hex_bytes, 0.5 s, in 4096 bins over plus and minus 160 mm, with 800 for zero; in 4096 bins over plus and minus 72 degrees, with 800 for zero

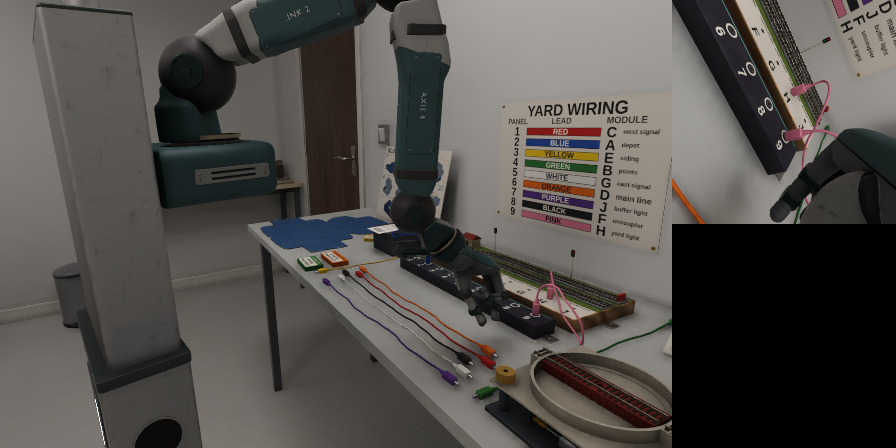R 255 350 686, 18 93 -33, 90 -2 43, 6, tips 15 32 124, 16 62 125, 7 44 74. Base. Camera 417, -1 24 97, 100 4 0

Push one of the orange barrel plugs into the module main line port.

7E97B289381A815820EFE800800800800800800800800800800800800
